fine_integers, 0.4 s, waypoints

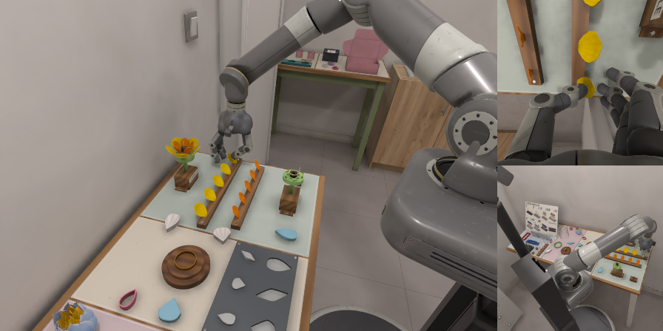R 680 -85 46, 0 0 -100, 93 37 0, 18, tips 0 1 168, 30 55 181, 0 42 178, -30 55 181. Camera 138 591 602, 48 -67 -57, -80 -60 5
67990,-8458,4608,-17677,-25947,-11,1770,0,144,16752,3034,5502,18057,0,4244,17809,-3034,5460,18052

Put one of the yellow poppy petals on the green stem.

67968,-8458,4638,-17797,-25908,52,0,0,1044,16152,3034,4715,17845,0,2891,17619,-3034,4718,17789
